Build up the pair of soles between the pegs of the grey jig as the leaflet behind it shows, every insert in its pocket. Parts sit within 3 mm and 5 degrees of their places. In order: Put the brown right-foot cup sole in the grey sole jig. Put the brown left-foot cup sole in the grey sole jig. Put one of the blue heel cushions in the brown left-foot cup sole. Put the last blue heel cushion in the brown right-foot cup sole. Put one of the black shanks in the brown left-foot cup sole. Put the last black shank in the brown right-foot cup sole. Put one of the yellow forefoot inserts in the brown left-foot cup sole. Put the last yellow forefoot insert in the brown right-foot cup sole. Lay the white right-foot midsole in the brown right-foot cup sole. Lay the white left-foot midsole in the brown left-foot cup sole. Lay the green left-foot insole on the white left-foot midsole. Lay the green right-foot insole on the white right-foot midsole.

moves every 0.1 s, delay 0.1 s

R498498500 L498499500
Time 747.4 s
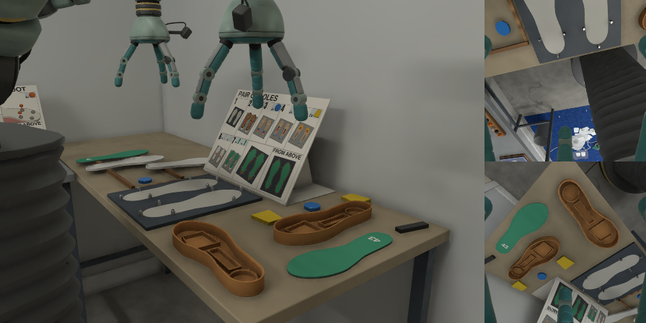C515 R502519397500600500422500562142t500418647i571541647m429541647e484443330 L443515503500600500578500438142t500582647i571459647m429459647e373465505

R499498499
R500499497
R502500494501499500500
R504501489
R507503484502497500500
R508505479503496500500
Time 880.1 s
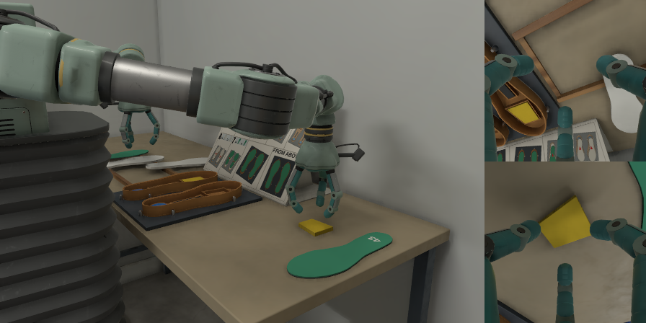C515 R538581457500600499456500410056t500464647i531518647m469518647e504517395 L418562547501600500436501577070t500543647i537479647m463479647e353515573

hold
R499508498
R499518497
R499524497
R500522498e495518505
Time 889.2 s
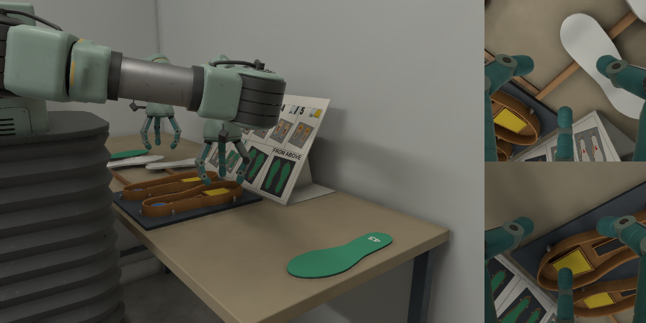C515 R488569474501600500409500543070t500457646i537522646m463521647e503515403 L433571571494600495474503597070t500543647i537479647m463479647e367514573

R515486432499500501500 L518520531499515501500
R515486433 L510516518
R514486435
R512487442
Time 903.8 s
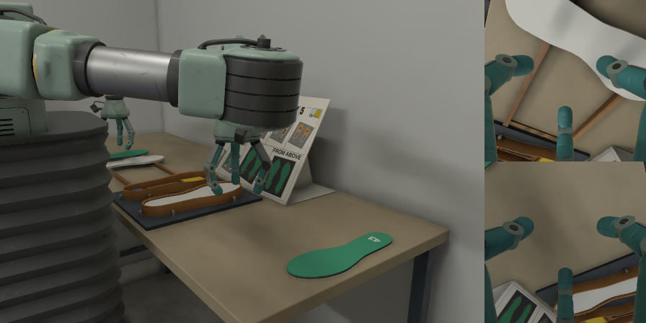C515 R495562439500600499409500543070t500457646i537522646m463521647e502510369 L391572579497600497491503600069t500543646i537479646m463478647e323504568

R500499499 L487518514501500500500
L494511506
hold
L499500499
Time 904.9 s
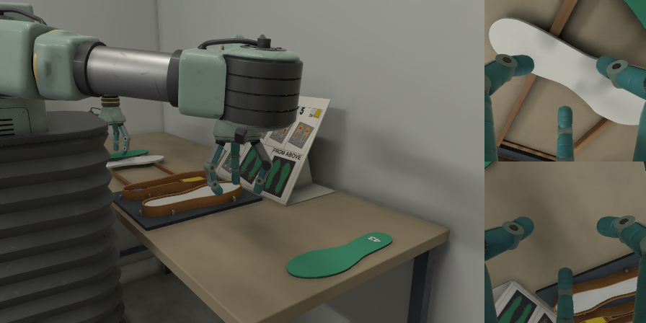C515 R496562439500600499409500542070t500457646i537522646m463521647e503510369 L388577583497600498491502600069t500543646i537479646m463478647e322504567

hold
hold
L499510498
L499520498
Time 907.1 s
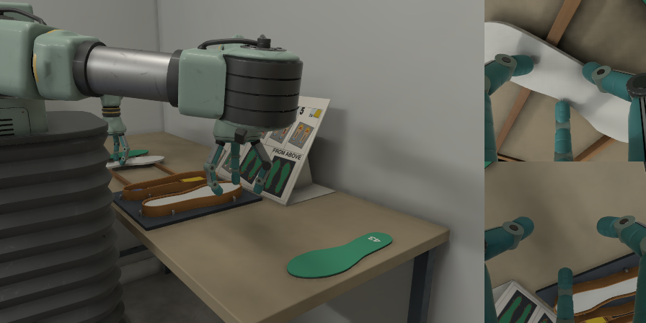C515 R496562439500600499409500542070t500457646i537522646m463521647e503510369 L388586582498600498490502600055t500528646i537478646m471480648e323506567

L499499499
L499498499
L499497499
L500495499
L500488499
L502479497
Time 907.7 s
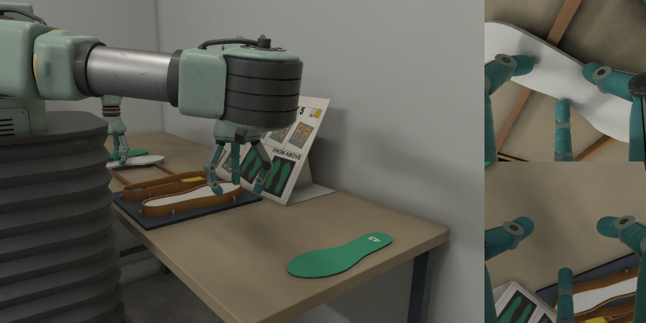C515 R496562439500600499409500542070t500457646i537522646m463521647e503510369 L388585582497600498491502600055t500528646i537478646m471479649e323506567

L510468487
L520462475t500505501
L531467460t500507501
L540477449500499500500t500509501
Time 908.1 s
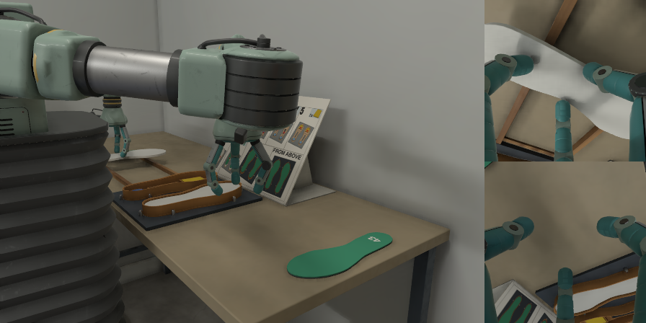C515 R495562439500600499409500542070t500457646i537522646m463521647e502510369 L394574575497600498491502600056t500534647i537478646m474484648e325505568

L544488442t500504501e543513513
L547493439t500498500e550514514
L546496438500499499500t500495500e556515512
L546497438t500495499e563518509
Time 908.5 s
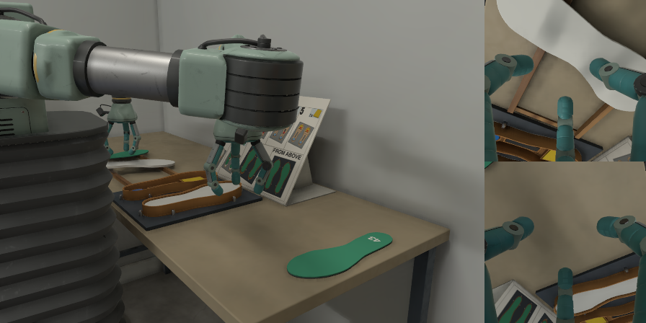C515 R496562439500600499410500543070t500457646i537522646m463521647e503510369 L406572559498600498490502599053t500534647i537478646m476486647e338510572

L546498438
L547498438t500498499
L547499438500499499500t500499500
L547499438
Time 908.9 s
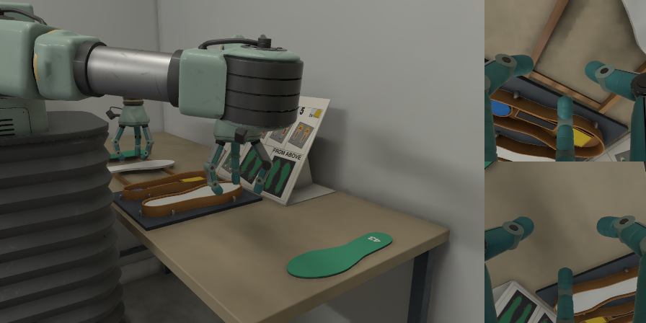C515 R496562439500600499409500542070t500457646i537522646m463521647e502510369 L421572540498600498489502599051t500531647i537478646m476486647e360516573

L546500439
L543503441
L536509451
L527514463
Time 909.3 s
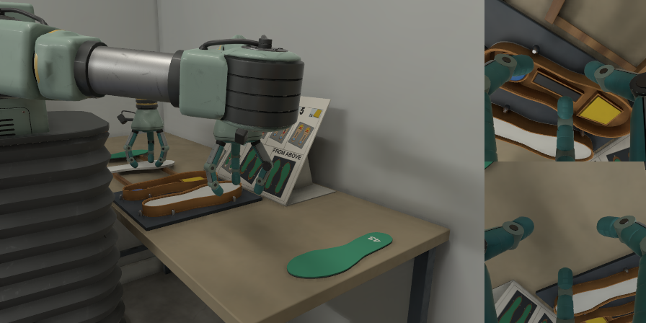C515 R496562439500600499409500542070t500457646i537522646m463521647e502510369 L435573522498600498488501599051t500530647i537478646m476486647e383521569

L516513477
hold
hold
hold
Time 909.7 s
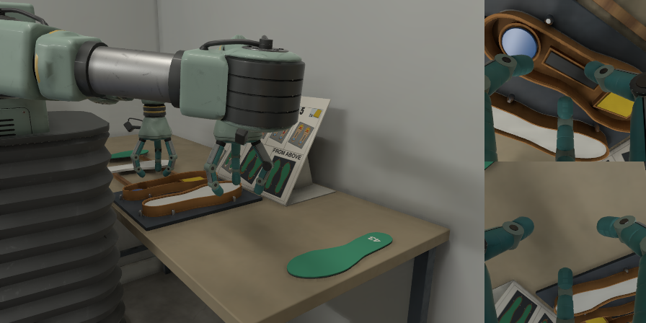C515 R496562439500600499409500542070t500457646i537522646m463521647e502510369 L439577516499600498488501599051t500530647i537478646m476486647e389524565

hold
L499499500
hold
L498499501
L498499501
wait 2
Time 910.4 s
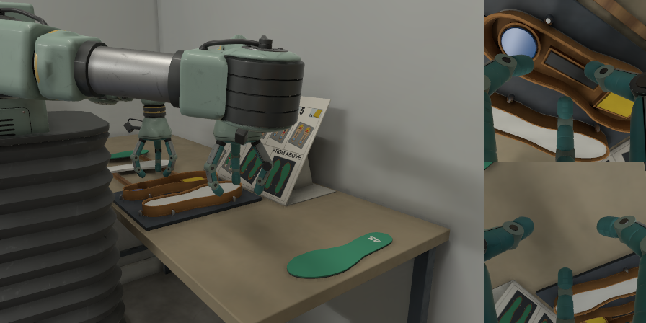C515 R496562439500600499409500543070t500457646i537522646m463521647e502510369 L439577516499600498488502599051t500530647i537478646m476487647e389524566

L499499500
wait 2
L494487508500506500500t500510500i498501500m489493499
L487477516500515500500t500513500i500500501m486492499
L478474528499529499500i501500500
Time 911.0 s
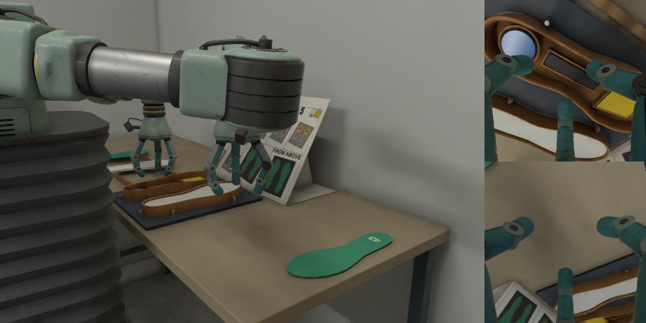C515 R496562439500600499409500542070t500457646i537522646m463521647e502510369 L438575518499600498493502600062t500538647i537479647m469482647e387522567

L471481535499542500500i501500500
L467489539499550500500
L466494541499554499500
L466497541499555499500
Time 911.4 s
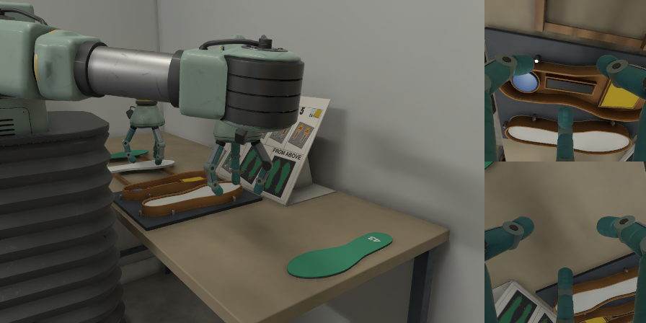C515 R496562439500600499409500542070t500457646i537522646m463521647e502510369 L428570531498600498546503589070t500543647i538479647m463479646e373513572

L466499541499556499500
L467499540499556499500
L467499541499556499500
L467499541499556499500
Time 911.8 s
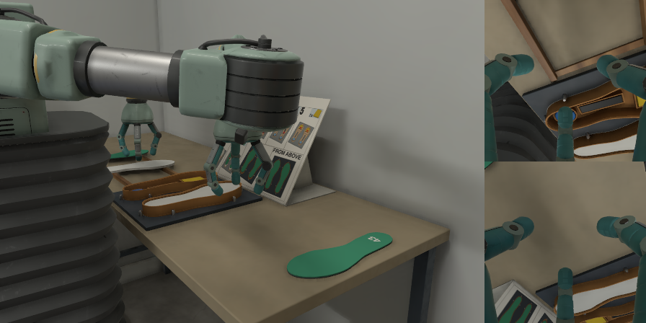C515 R496562439500600499409500543070t500457646i537522646m463521647e502510369 L419570543498600498584503554070t500543647i538479647m462479646e356507574

L466499541499556500500
L466500541499556500500
L466500540499556499500
L466503542499555499500
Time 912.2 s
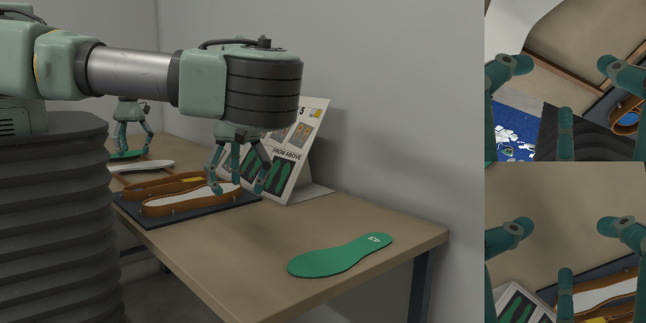C515 R496562439500600499409500543070t500457646i537522646m463521647e502510369 L409570556497600498600503497070t500543647i538479647m462479646e342504573

L465507541499552499500
L470515535500541500500
L476522526500528500500
L486519515
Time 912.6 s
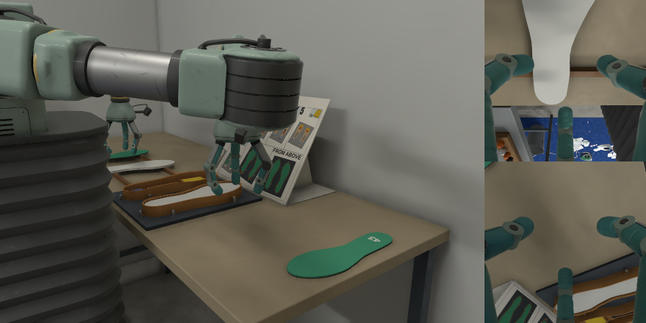C515 R495562439500600499409500543070t500457646i537522646m463521647e502510369 L399574567497600498588502452070t500543647i538479647m462478646e332503571

L492512507
hold
hold
hold
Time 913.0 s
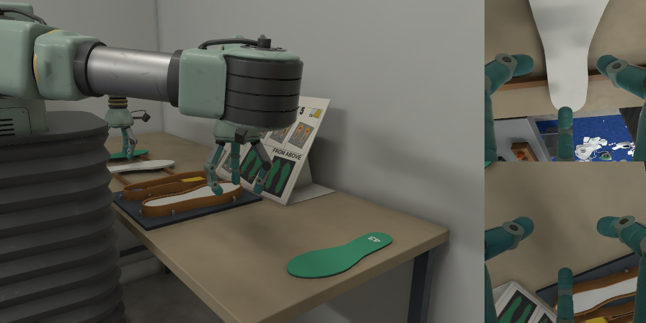C515 R496562439500600499409500542070t500457646i537522646m463521647e502510369 L397577570497600498585502447070t500543647i538479647m462479646e330504570

hold
hold
hold
L501498498
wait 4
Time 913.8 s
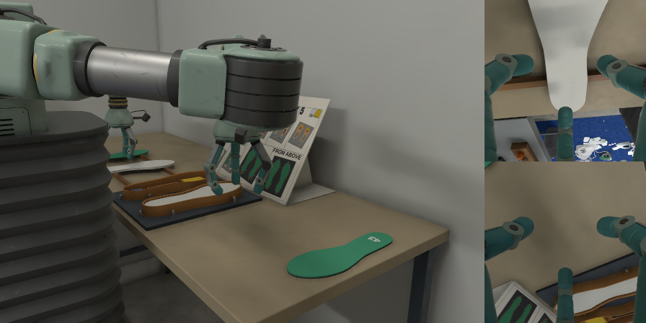C515 R496562439500600499409500542070t500457646i537522646m463521647e502510369 L398577569497600498585502447070t500543647i538479647m462479646e330504570

L499510498
L499520498500501499500
L499526498
L499523498
L499515498500500500500
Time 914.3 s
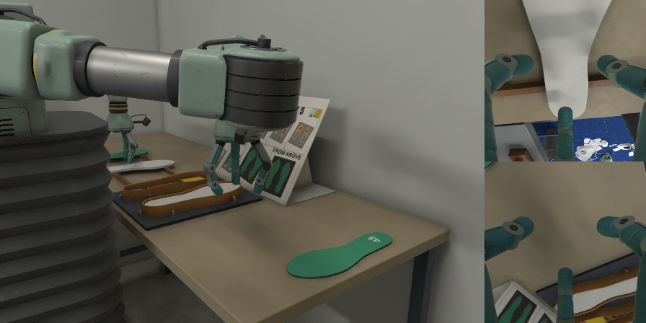C515 R496562439500600499409500542070t500457646i537522646m463521647e502510369 L398583569497600498584501446070t500543647i538479647m462478646e331505570

hold
hold
hold
Lt500489500i492504500
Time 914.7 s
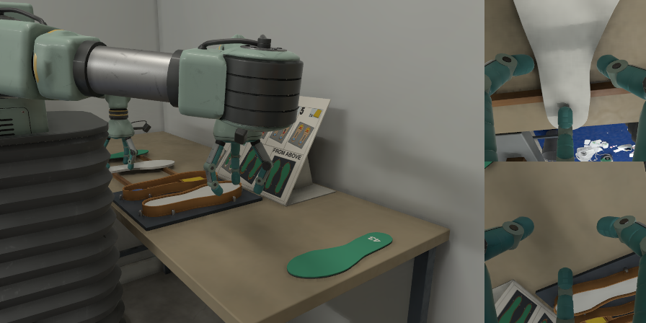C515 R496562439500600499409500542070t500457646i537522646m463521647e502510369 L397586569497600498585501447070t500543647i538479647m463478646e332506571

Lt500488500i493503501
Lt500489500i493503501
Li493504500
Lt500495500i493505500
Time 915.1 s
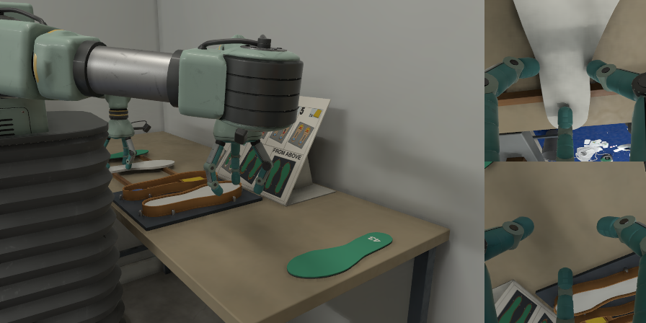C515 R496562439500600499409500543070t500457646i537522646m463521647e502510369 L398586569497600498585501447057t500531647i530482648m462478646e332506571

Lt500495499i493505499
Lt500495498
hold
Lt500495497
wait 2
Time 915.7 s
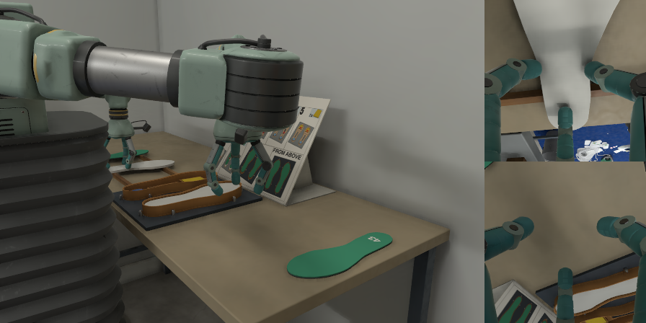C515 R496562439500600499409500543070t500457646i537522646m463521647e502510369 L398586569497600498584501446056t500530646i529482648m462478646e332506571

hold
L499499499t500500501
L499498499t500500502
L499497499
L499496499t500498501
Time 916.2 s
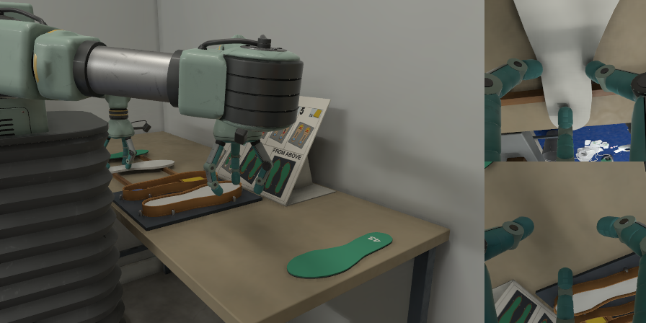C515 R496562439500600499409500542070t500457646i537522646m463521647e502510369 L397586569497600498584501446056t500532648i528483648m462478646e332506570

L500493499t500497500
L500489499t500495498
L501481499
L503474496
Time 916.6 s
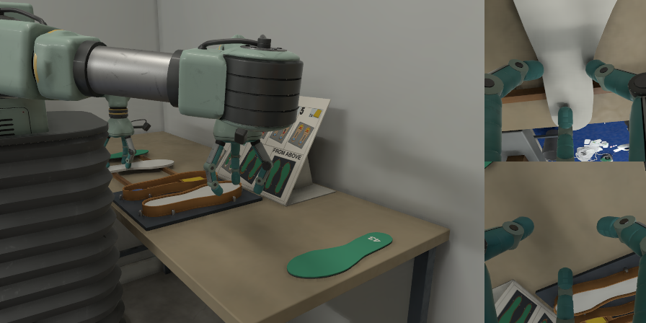C515 R496562439500600499409500542070t500457646i537522646m463521647e502510369 L398583569497600498584501447055t500531648i527482648m462478646e331505570

L510470487
L519469476501499500500e519493506
L528475464501498500500e532494509
L534482455501497500500
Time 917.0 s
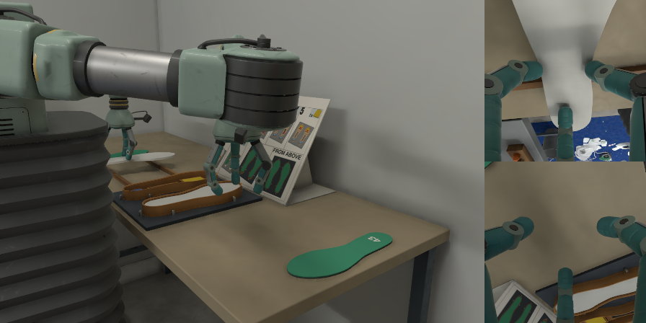C515 R495562439500600499409500542070t500457646i537522646m463521647e502509369 L401576565497600498585501447055t500531647i527482648m462478646e335503571

L538489450500496500500
L539494448500496500500
L540496447500496500500
L540498447501496500500
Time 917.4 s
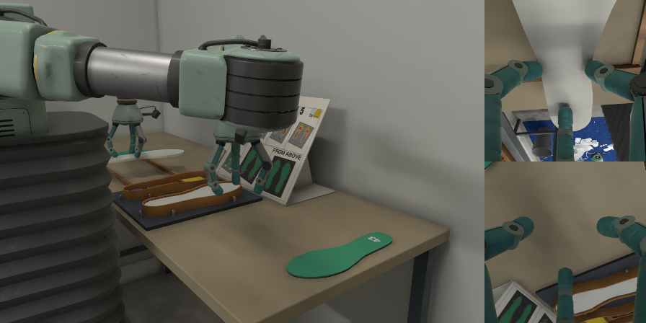C515 R496562439500600499409500543070t500457646i537522646m463521647e503510369 L413572550497600499587502450055t500531647i527482648m462478646e351504574

L540498446501496499500
L539499447500496499500
L539499448500496499500
L537500450500496500500
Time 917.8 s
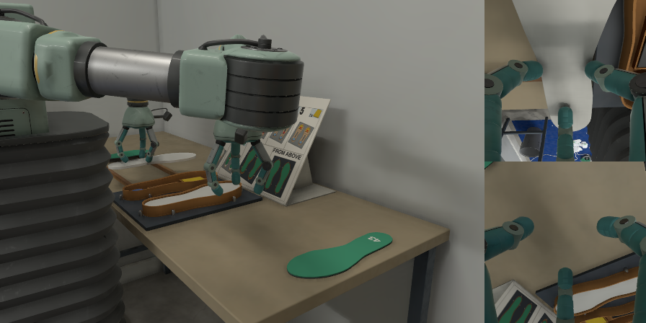C515 R496562439500600499409500542070t500457646i537522646m463521647e503510369 L425572534498600500589502454055t500531647i527482648m462478646e371506573

L534501454
L530503459500498500500
L524509467500499499500
L517513476500499499500
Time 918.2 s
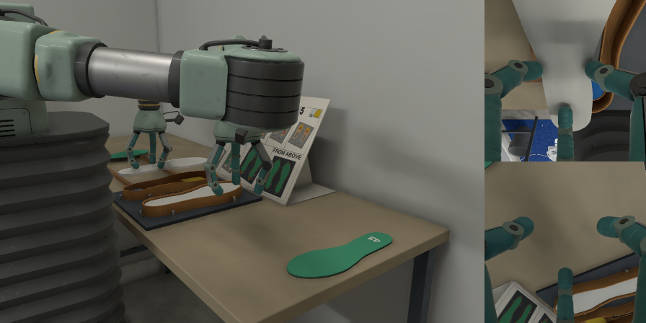C515 R496562439500600499409500542070t500457646i537522646m463521647e502510369 L436573520497600500590503457055t500531647i527482648m462478646e389509569

L509512485
hold
hold
L499500499
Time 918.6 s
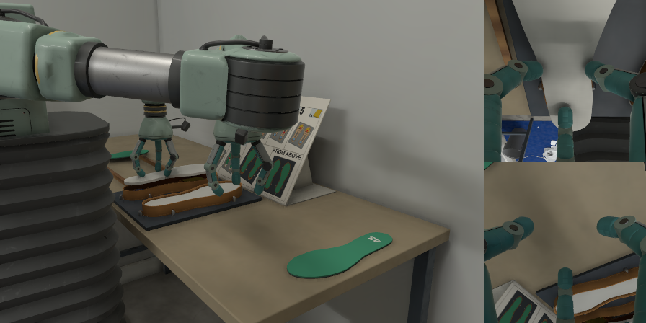C515 R496562439500600499409500542070t500457646i537522646m463521647e502510369 L439577515498600500591502458055t500531647i527482648m462478646e393512567

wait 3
L499499500
L499499501
hold
hold
L498499500
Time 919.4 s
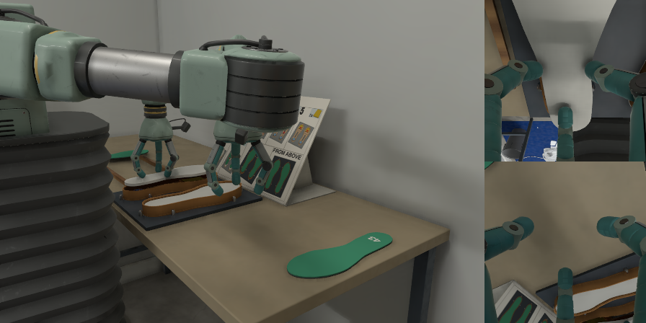C515 R496562439500600499409500543070t500457646i537522646m463521647e502510369 L439577515498600500591502458055t500531647i527482648m462478646e393512567

hold
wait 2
L499501500500502499500
L498503500500503499500
L498505501
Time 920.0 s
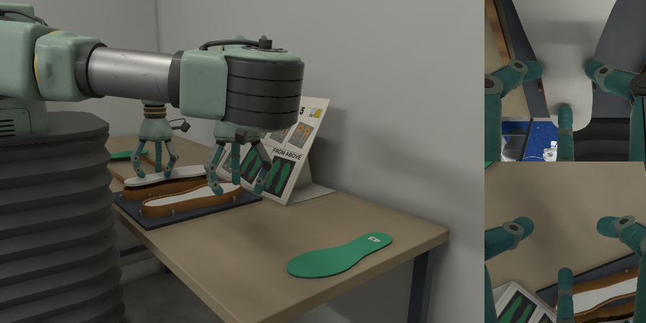C515 R496562439500600499409500542070t500457646i537522646m463521647e502510369 L439578516498600500590501456055t500531647i527482648m462478646e392512567

L498505500
L499506500
L499507500
L500507500
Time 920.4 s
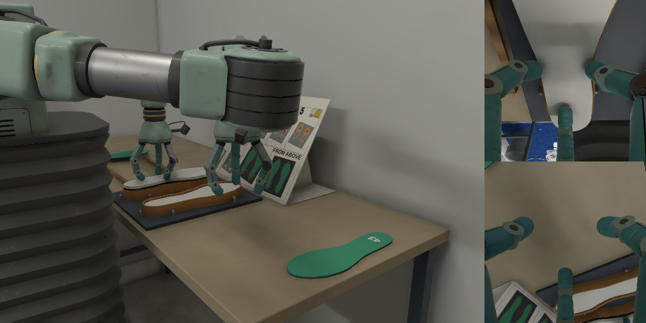C515 R496562439500600499409500542070t500457646i537522646m463521647e502510369 L439580516498600500589501455055t500531647i527482648m462478646e392514567

L499506500
hold
hold
hold
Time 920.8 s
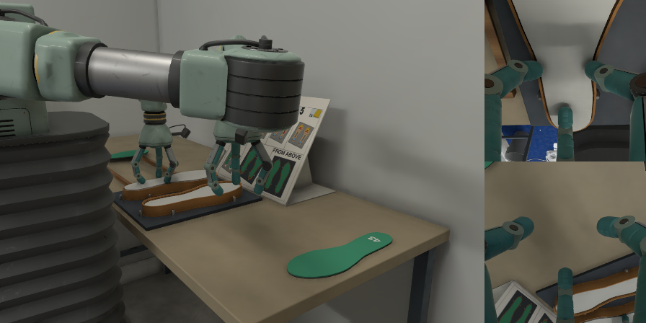C515 R496562439500600499409500542070t500457646i537522646m463521647e502510369 L439581516498600500589501455055t500531647i527482648m462478646e392515567

hold
L499498499500501500500
L499497499
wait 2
L499500499
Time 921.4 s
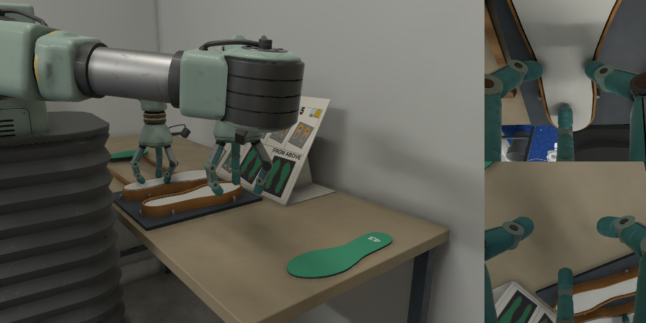C515 R496562439500600499409500542070t500457646i537522646m463521647e502510369 L439581516498600500589501455055t500531647i527482648m462478646e392514567

L499501499
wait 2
L499500500
Lt500499499
hold
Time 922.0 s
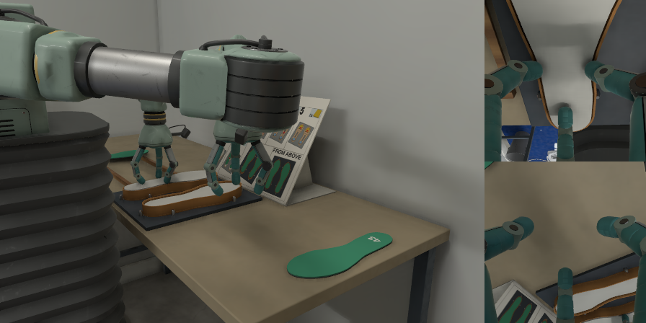C515 R496562439500600499409500542070t500457646i537522646m463521647e502510369 L439581516498600500589501455055t500531647i527482648m462479646e392515567

Lt500498498
Lt500498499i498503499
Lt500499500i499501500
Lt500500501i501499500m499500500
Lt500502500i502499500m498499500
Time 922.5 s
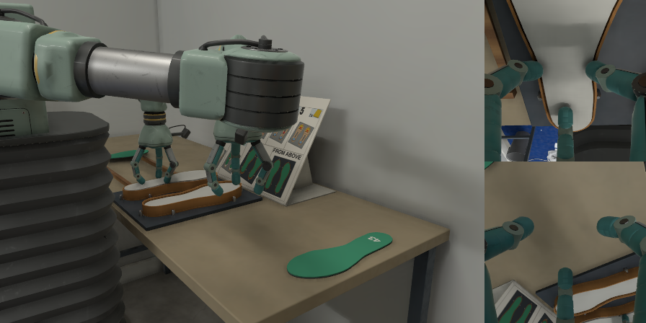C515 R496562439500600499409500543070t500457646i537522646m463521647e502510369 L439581516498600500589502454056t500531647i527482648m462479646e392515567

Lt500504500i504498500m496498500
Lm498499500
Lm501500500
Li504498501m504502500
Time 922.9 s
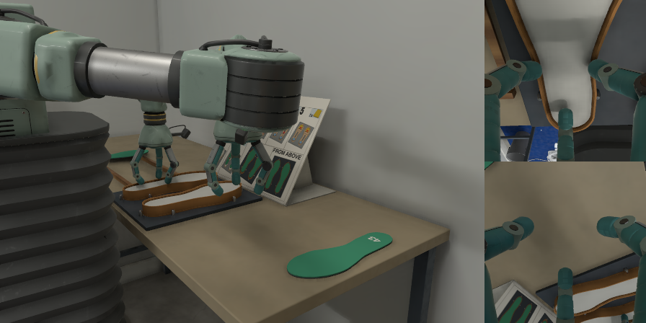C515 R496562439500600499409500543070t500457646i537522646m463521647e502510369 L439582516498600500589501454061t500535647i529481647m460477646e392515567

L499499500i504498501m506503500
L499495500i505498501m506504500
L499491500
L499484500
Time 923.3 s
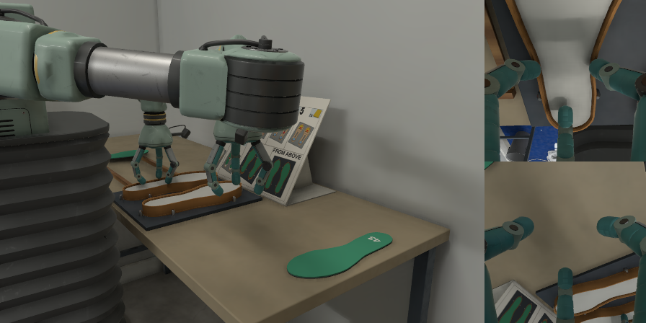C515 R496562439500600499409500542070t500457646i537522646m463521647e503510369 L439581516498600500589501454059t500535647i532480648m465481646e392514567

L499480499t500503500i502499499m501500500
L500482499i501501499
Li500502499
hold
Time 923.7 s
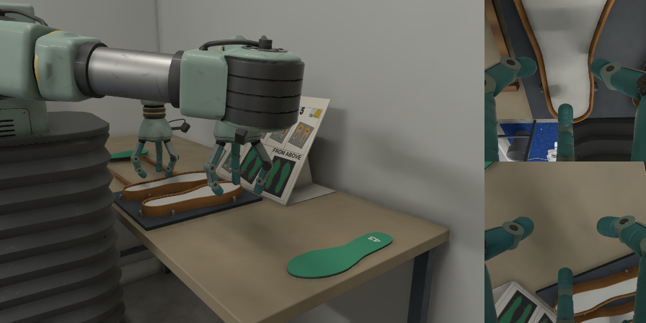C515 R496562439500600499409500542070t500457646i537522646m463521647e502510369 L439576516498600500589501455061t500538647i534479647m467481646e392511567

L499498500
hold
hold
R514502498500497500500 L487494511t500505500i503498500m496497500
